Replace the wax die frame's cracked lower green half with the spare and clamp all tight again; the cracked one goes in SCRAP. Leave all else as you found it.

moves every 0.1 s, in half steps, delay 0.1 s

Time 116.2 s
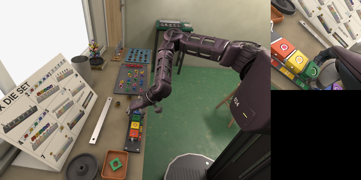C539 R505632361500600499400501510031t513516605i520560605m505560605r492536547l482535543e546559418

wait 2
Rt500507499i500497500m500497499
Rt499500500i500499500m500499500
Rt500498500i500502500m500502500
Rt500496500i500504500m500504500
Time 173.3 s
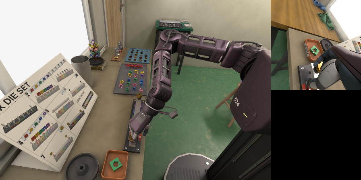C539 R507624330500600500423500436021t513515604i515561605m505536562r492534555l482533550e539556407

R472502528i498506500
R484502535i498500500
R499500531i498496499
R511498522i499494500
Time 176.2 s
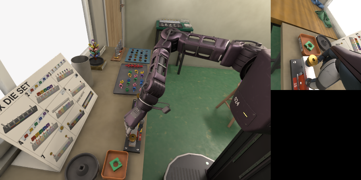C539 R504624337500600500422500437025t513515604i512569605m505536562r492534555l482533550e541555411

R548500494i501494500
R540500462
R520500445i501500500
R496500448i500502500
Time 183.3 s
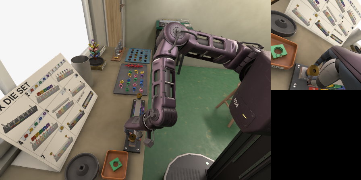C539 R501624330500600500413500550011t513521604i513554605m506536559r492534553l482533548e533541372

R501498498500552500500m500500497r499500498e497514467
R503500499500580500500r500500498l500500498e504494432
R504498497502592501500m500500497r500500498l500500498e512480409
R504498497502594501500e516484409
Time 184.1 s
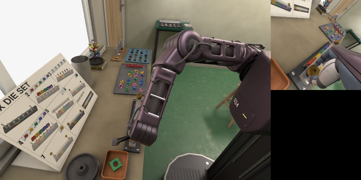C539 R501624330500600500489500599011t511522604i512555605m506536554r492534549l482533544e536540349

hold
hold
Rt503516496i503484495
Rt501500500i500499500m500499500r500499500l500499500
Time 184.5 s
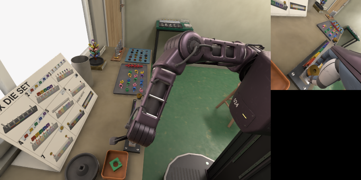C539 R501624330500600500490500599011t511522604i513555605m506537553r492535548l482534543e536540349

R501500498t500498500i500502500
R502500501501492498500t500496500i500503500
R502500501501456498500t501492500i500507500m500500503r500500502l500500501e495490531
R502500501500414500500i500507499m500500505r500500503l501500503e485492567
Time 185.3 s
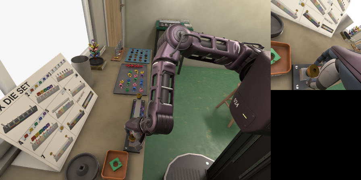C539 R502624330501600500425501567019t512517604i513561605m505536561r492533554l482533548e533541365

Rt500504500i500495500e497514514
R501500498i500496500
Rt500504500i500496500
Rt501504499i501495499
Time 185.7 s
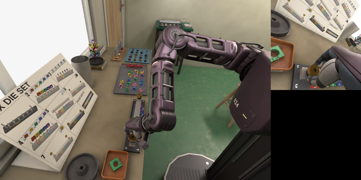C539 R501624330501600500421500562014t512520604i513558605m505536562r492534556l482533550e532544371

Rt502517495i502484495m500500498r500500498l500500498
Rt503528489i504474489m500500497
Rt503531487i505471487r500500497l501500498
R501498498502524501500m500500497l501500498e502492474
R501498498502564501500t503531487r500500498e509480432
R501500498502598501500m500500497r500500498l500500498e517474400
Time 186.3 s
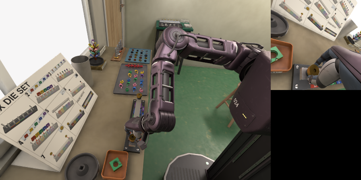C539 R501624330501600500433500575011t512522604i513555605m505536558r492534552l483533547e533543366

R503500499500612500500r500500498l500500498e521482396
R503498499500592500500t505531486m500500497r500500498e520492415
R501498498500550500500
R503498499500516500500m500500498r500500498l500501498
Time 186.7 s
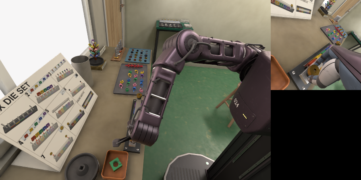C539 R501624329500600500486500599010t511523604i512556605m505536555r492533550l483533545e536540350

hold
Rt506530487i506471486m500501499r499501498
hold
hold
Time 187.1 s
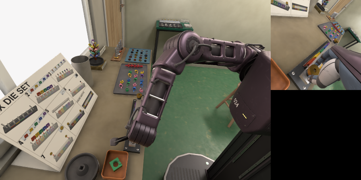C539 R501624330500600500487500599011t512523604i512556605m505537554r492534548l482534543e536541350

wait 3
Rt502516495i503484495
R503498499500498500500t499500500i500499500
Rt500498500i500502500
R503496499500500500500t500496500i499504500
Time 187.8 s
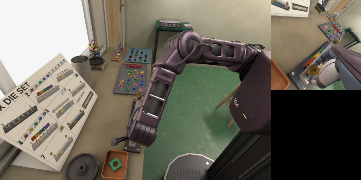C539 R501624330501600500486500599014t512521604i513558605m505537553r491534548l482534543e536540350

R503490499t500492500i500507500m500500502r500500502l500500501
R502480501500498500500i500507500m500500505l500498502
R502472513500482500500t500496500i500503500m500499506r500499505l500499504
R505468530500464500500m500499506r500500503e501458550
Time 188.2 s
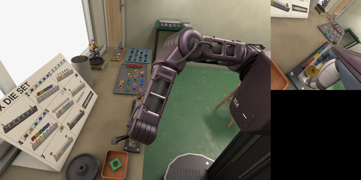C539 R502621330501600500483500598024t512514604i512565605m505537558r491534550l482533546e536537351

R509478557500450500500m500500504r500500502e495462586
R511490578500442500500r500500502l500500501e492476618
R512498592500436500500t500501500l500500501e500480629
R512498597499432502500r500500502l500500501
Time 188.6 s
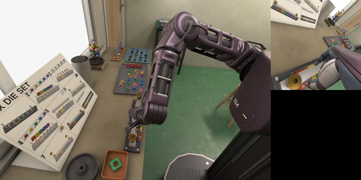C539 R503618344500600500448500585024t512514604i512564605m505537562r492534553l482533548e536531371

R513498600500432500500r500500502l501500501e525478633
R515496601500432500500l501500501e535488643
R515498601500432500500l501500501e548504654
R514498598500432500500l500500501e566524666
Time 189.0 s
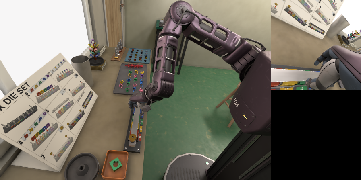C539 R505618364500600500415500552023t512514604i512564605m505537562r492533555l482533549e542529399

R514500598500432500500m500500501e588544671
R514498598500432500500e609556662
R512498597502434501500e619552638
R511500590502438501500e616548606
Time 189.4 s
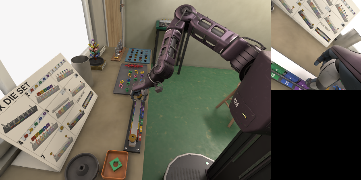C539 R508618383501600500400501509023t512514604i512564605m505537562r492534555l482533550e561538430

R509512568501444503500e590546570
R506524544499452502500e563544547
R502530522500470500500e527538521
R501526507t500505500i500495500e507528508
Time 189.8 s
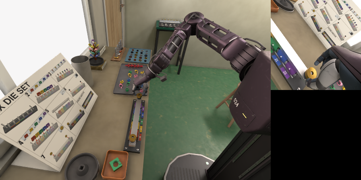C539 R509622393500600500402500478023t512514604i512564605m505537562r492534555l482533550e574546440

R501516498e503520506
Ri500495500e503514504
Rt500504500i500495500
Ri500495500e504510502
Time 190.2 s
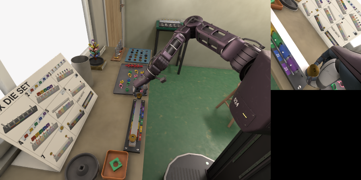C539 R509624393500600500403500477016t512519604i512559605m505537562r492534555l482533550e574549441

Rt500504500i500499500
Rt500499500i500498500
R501498498t501511497i502486496m500500499r500500499l500500499
Rt502522493i504474491m500500497r500500497l501500498
Rt504530487i506468485
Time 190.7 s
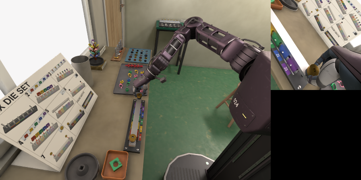C539 R509624393500600500403500477011t512522604i512556605m505537561r492534554l482533549e575550441

R501498498500518500500m500500497l501500498e503518504
R503498499500550500500t504531487i506469485m500500497r500500498l501500498
R503498499500578500500r500500498
R502498496502590501500t504530487m500500497r500500498l500500498
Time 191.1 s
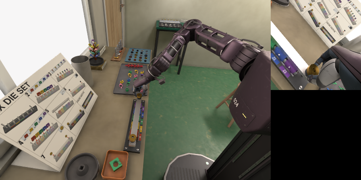C539 R509624394500600499400500505010t512523604i513556605m505537557r492533552l483533546e573553441

R502498496502594501500e437500465
R502498496500594500500m500500498r500500498l500500498e429488454
R502500496501592498500m500500498r500500498l500501498e419458435
R502500496501590498500e417430418
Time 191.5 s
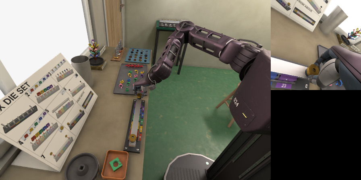C539 R509624393500600499417500556010t512523604i513556605m505537555r492533550l482533544e563553435

R503498499503592499500e419418401
R503498499503592499500m500501499r500501499l500501499e433432404
R503498499501594498500e447446408
R503498499500594500500e456456411
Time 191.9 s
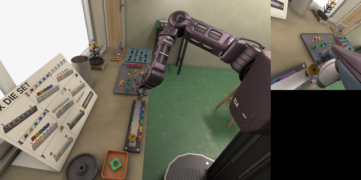C539 R509624393500600500472500596011t512523604i513556605m505537553r492534548l482534543e546538414

R503498499500594500500e463464412
R502498496502592501500t505530487m500500499r500501499l500501500e471482430
R502498496501574498500e480498456
R502498496501540498500
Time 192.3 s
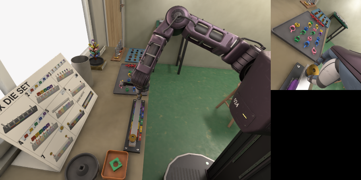C539 R509624393500600500530500595011t512523604i513556605m505538553r492535547l482535543e540534400

hold
Rt506531486r499501500
hold
hold
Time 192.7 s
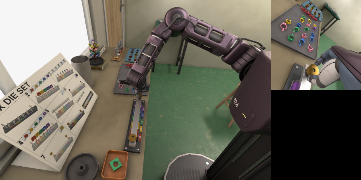C539 R509624393501600500536500593011t513523604i513556605m505538552r491536547l482535543e540534399

hold
hold
R499498497
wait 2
Rt503524491i503476490
Rt501508498i501491498
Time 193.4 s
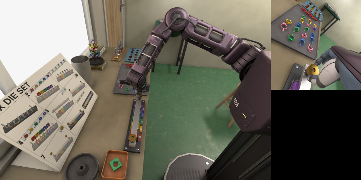C539 R509624393501600500536499593010t512523604i518556606m505538552r491536547l482536543e540535399

R498498499t501499500i496501500
R495500502499492502500t505496500i491504500
R499500502499460502500t503495500i497505499
R502498501500422500500t502491500i498508499m500499504r500500501l500498502e517486527
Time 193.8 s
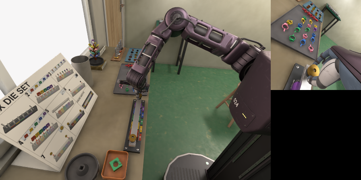C539 R508624393500600500527500596016t512519604i515559606m505538552r491536547l482536543e540534400

R504498497500400500500i498506500m500499505r500498505l500499502
R502498496500394500500t500496500i498502500m500500505r500499504l500499504e532492555
R501500498500394500500t500500501m500500505e540502571
R501498498499394502500i500499500m500500505r500500502l501498503e550512585
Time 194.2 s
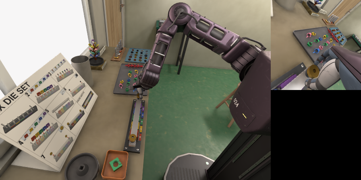C539 R509624393501600500467500595025t513513604i512565605m505537558r491534551l481534546e544532406

R501498498499392502500t500501500l501499503e566528603
R502500496500394500500r500500502e579552612
R501500498500392500500m500500501r500500502e597574617
R500500500499394502500l500500501e601574601
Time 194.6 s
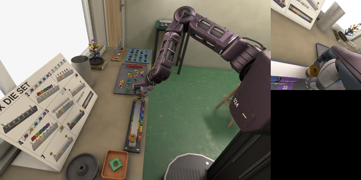C539 R509624393501600500409501541023t513514604i513564605m505537562r491534554l482533549e560540430

R500498500499392502500r500500501e599570582
R500498500499400502500t500505500i500495500r500500501e579552555
R499498502499434502500e549536531
Ri500495500
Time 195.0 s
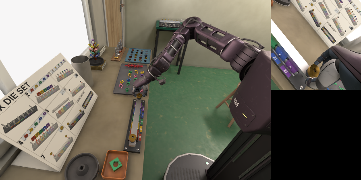C539 R509624393500600501401500483020t513516604i513561605m505537562r491534555l482533550e573550440

R499500497500494500500t500504500i500495500e507516504
R499500497i500499500
Rt499500500i500499500
Rt501511498i502488497m500500499r500500499l501500499
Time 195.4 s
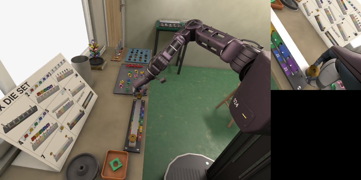C539 R509624393500600500403500477016t513519604i513559606m505537562r491534555l482533550e576553442

R501500498t502523492i504476491m500500497r500500497l501500498
Rt503531488i505469486
Rt502523492i502477491m500500497l501500498
R502498496500518500500t502520493i501479492m500500497r500500498l501500498
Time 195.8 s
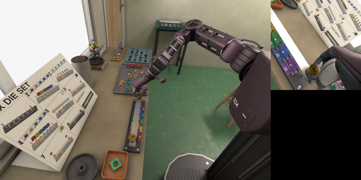C539 R509624393500600500403500477012t512522604i513556605m505537559r491534553l483533548e576553442

R501498498500550500500t504521493r500500498
R501500498500578500500i504478492m500500497r500500498l500500498
R501498498500592500500t504522492r500500498l500500498
R501498498500594500500t503524491i504476490m500500498r500500498e441508466
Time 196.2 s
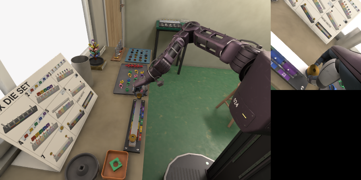C539 R509624393500600500401500512012t512522604i513556605m505537556r492534551l483533546e573555441

R502498496502594501500t504527489i504473488m500500498r500501498l500501498e428488453
R501500494500590500500t505528488i501471486r500501498e416448433
R501500494501592498500t510527489m500501498e408416408
R501498498501592498500t512527489r500501499l500501499e416410397
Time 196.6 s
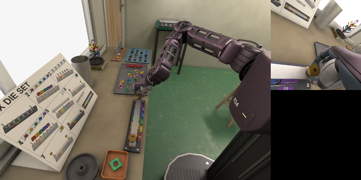C539 R509624393500600499431501573010t507523603i516556605m505537553r492535548l482534544e555548428

R504496500503594499500t513527489e432430401
R504496497503592499500e448452414
R502498496501594498500e456470420
R500498496500594500500t506529488i504472488r500501499e465480429
